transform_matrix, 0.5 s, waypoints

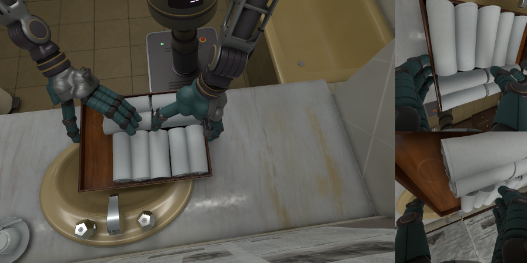R 686 -355 115, 55 29 -78, 2 93 36, 202, tips 0 -125 230, 37 116 235, 0 116 235, -37 116 235. L 709 -75 109, 9 -34 -94, -3 -94 34, 174, tips 0 103 232, 37 -99 235, 0 -100 234, -37 -100 234. Camera 1022 -86 914, -34 7 -94, 14 99 2
right matrix: -0.836 0.020 0.549 0.686 0.214 0.932 0.293 -0.355 -0.505 0.363 -0.783 0.115; gripper: 0.202; thumb: 0.000 -0.125 0.230; index: 0.037 0.116 0.235; middle: 0.000 0.116 0.235; ring: -0.037 0.116 0.235
left matrix: 0.996 -0.026 0.087 0.709 0.005 -0.941 -0.337 -0.075 0.091 0.336 -0.937 0.109; gripper: 0.174; thumb: 0.000 0.103 0.232; index: 0.037 -0.099 0.235; middle: 0.000 -0.100 0.234; ring: -0.037 -0.100 0.234

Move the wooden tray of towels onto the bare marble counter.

right matrix: -0.845 -0.002 0.535 0.685 0.214 0.915 0.342 -0.205 -0.490 0.404 -0.772 0.118; gripper: 0.198; thumb: 0.000 -0.077 0.243
left matrix: 0.996 -0.026 0.080 0.706 0.006 -0.928 -0.372 0.032 0.084 0.371 -0.925 0.115; gripper: 0.159; thumb: 0.000 0.103 0.231; index: 0.037 -0.080 0.238; middle: 0.000 -0.077 0.238; ring: -0.037 -0.073 0.237
